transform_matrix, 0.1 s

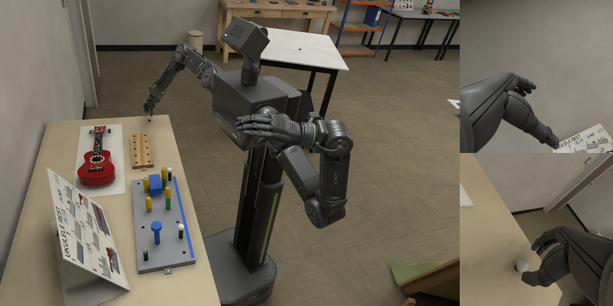R 190 -745 874, 0 0 -100, 13 -99 0, 39, tips 12 13 105, 20 65 105, 6 65 105, -9 34 56, -18 33 50. L 311 381 1431, 56 -63 -53, -66 4 -75, 81, tips 13 10 103, 18 -89 104, 3 -90 105, -11 -90 102, -24 -88 86. Base. Camera 732 907 1844, -46 -67 -58, -85 51 9
right matrix: 0.992 0.126 -0.001 0.190 0.126 -0.992 0.002 -0.745 0.000 -0.002 -1.000 0.874; gripper: 0.039; thumb: 0.012 0.013 0.105; index: 0.020 0.065 0.105; middle: 0.006 0.065 0.105; ring: -0.009 0.034 0.056; little: -0.018 0.033 0.050
left matrix: -0.495 -0.664 0.560 0.311 -0.772 0.039 -0.635 0.381 0.400 -0.746 -0.532 1.431; gripper: 0.081; thumb: 0.013 0.010 0.103; index: 0.018 -0.089 0.104; middle: 0.003 -0.090 0.105; ring: -0.011 -0.090 0.102; little: -0.024 -0.088 0.086
base: 0.000 0.000 0.000

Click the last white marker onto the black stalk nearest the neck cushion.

right matrix: 0.992 0.125 0.006 0.190 0.125 -0.992 0.005 -0.744 0.007 -0.004 -1.000 0.847; thumb: 0.013 0.013 0.105; little: -0.018 0.033 0.051
left matrix: -0.494 -0.665 0.560 0.311 -0.771 0.038 -0.636 0.381 0.401 -0.746 -0.531 1.431
